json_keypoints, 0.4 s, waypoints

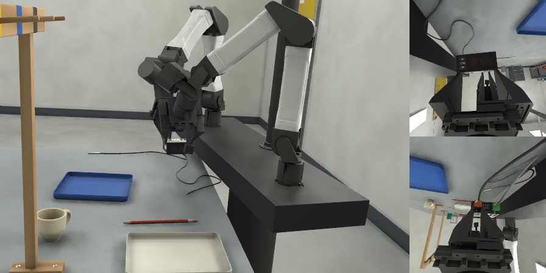R 299 -26 124, 0 69 -73, -100 1 2, 15. L 280 42 135, -3 -74 -67, 100 -3 -1, 70. Camera 599 1205 464, -31 -92 -25, -95 30 8
{"right": {"points": [299.6, -107.9, 211.8, 316.4, -25.8, 124.1, 281.7, -25.4, 124.7]}, "left": {"points": [283.8, 131.0, 215.6, 325.3, 41.0, 134.4, 235.3, 43.5, 135.5]}}

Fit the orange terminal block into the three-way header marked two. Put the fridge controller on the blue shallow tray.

{"right": {"points": [300.6, -108.3, 211.7, 313.1, -26.4, 124.0, 288.3, -26.3, 124.0]}, "left": {"points": [284.7, 131.7, 215.5, 324.1, 42.5, 134.0, 240.8, 44.7, 134.0]}}
